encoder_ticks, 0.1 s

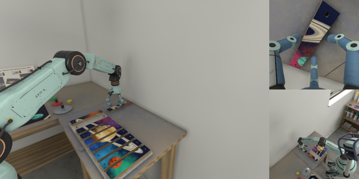R joints 1 48 55 -1 67 -68, 630 -15 30, -1 -2 -100, 39 92 -2, 69, tips 0 -42 147, 36 22 147, -37 21 146. Torso joints 200. Base. Camera -109 -495 485, 85 38 -37, 41 -91 -1
2059,2597,2676,2037,2808,1277,69,0,-42,147,36,22,147,-37,21,146,200,0,0,2048

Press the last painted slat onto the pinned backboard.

2059,2605,2687,2037,2788,1277,69,0,-42,147,36,22,147,-37,21,146,200,0,0,2048
